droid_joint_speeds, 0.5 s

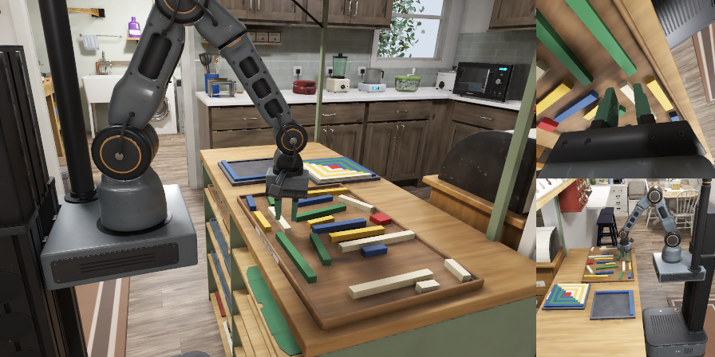R joints 12 17 130 0 32 -76, 411 -74 69, 0 0 -100, -89 46 0, 26. Torso joints 512. Base. Camera 103 -757 435, 33 88 -35, 94 -35 2

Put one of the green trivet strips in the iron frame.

[0.50, 0.10, -0.08, 0.03, -0.01, -1.21, 0.73, 0.000, 0.000, 0.000, 0.000]
